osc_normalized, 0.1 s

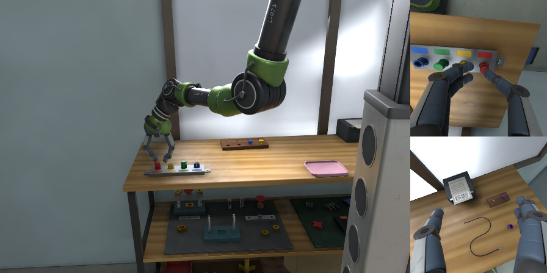R 605 -174 203, 71 -6 -71, -9 -100 0, 126, tips 0 -75 146, 12 74 147, -12 74 147. L 347 638 60, 0 0 -100, -19 98 0, 19, tips 0 19 146, 12 -17 147, -12 -17 147. Base. Camera -615 285 494, 92 18 -34, 18 -98 -3

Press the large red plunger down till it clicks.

[0.000, 0.000, 0.000, 0.000, 0.000, 0.000, -1.00, 0.000, 0.000, 0.000, 0.000, 0.000, 0.000, 0.000, 0.000, 0.000, 0.000, -0.004, -0.028, 0.000, 0.000, 0.000, 0.71, 0.000, 0.000, 0.000, 0.000, 0.000, 0.000, 0.000, 0.000, 0.000, 0.000, 0.000, 0.000]
